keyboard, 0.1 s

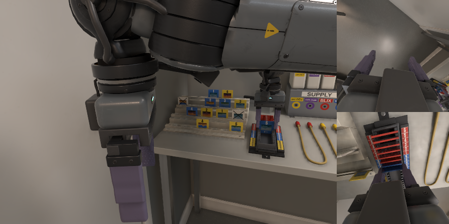R 341 340 751, 0 100 0, 93 0 -37, 49. L -48 176 240, 0 100 0, 2 0 100, 94. Base. Camera 397, -2 34 94, 100 6 0

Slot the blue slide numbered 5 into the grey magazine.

R> f2 x3
